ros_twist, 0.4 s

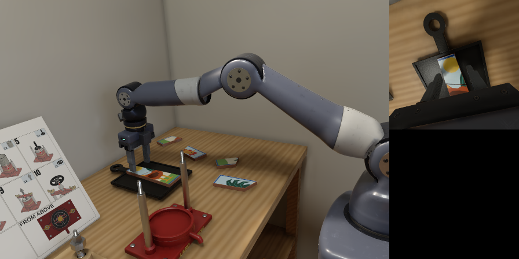R 718 133 51, 6 0 -100, 3 -100 0, 55. Base. Camera 56 717 476, 56 -75 -35, -82 -57 -8

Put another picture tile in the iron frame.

twist: {linear: {x: -0.050, y: -0.226, z: 0.071}, angular: {x: 0.04, y: 0.13, z: -0.37}}
gripper: {position: 0.074}
cmd_vel: {linear: {x: 0.000, y: 0.000}, angular: {z: 0.000}}
